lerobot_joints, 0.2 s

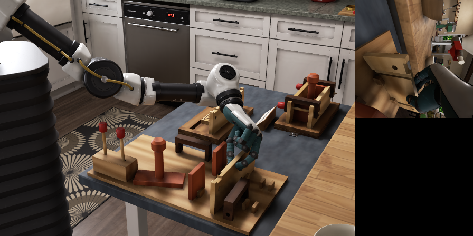R joints 38 18 41 -42 -85 39, 454 -554 85, -62 -35 -71, 49 -87 0, 7, tips 15 35 124, 23 57 125, 6 57 125, -10 40 62, -21 39 56. Torso joints 457. Base. Camera -92 -1276 638, 43 79 -43, 88 -48 -1
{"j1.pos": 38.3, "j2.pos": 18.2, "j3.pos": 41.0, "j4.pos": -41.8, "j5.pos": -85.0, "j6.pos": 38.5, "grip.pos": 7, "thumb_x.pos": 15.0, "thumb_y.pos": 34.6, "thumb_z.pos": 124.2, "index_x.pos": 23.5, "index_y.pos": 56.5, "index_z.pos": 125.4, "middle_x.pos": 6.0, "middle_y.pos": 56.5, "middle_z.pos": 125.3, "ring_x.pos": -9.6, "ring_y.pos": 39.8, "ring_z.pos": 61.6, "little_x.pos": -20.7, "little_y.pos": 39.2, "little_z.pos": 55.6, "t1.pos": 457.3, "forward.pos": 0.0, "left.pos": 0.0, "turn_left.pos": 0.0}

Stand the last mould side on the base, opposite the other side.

{"j1.pos": 38.3, "j2.pos": 18.3, "j3.pos": 41.4, "j4.pos": -41.7, "j5.pos": -85.2, "j6.pos": 38.2, "grip.pos": 0, "thumb_x.pos": 16.9, "thumb_y.pos": 52.5, "thumb_z.pos": 117.7, "index_x.pos": 21.8, "index_y.pos": 48.2, "index_z.pos": 121.9, "middle_x.pos": 5.5, "middle_y.pos": 47.6, "middle_z.pos": 121.4, "ring_x.pos": -9.5, "ring_y.pos": 39.7, "ring_z.pos": 58.1, "little_x.pos": -20.6, "little_y.pos": 39.2, "little_z.pos": 53.1, "t1.pos": 457.3, "forward.pos": -0.1, "left.pos": -0.1, "turn_left.pos": 0.0}
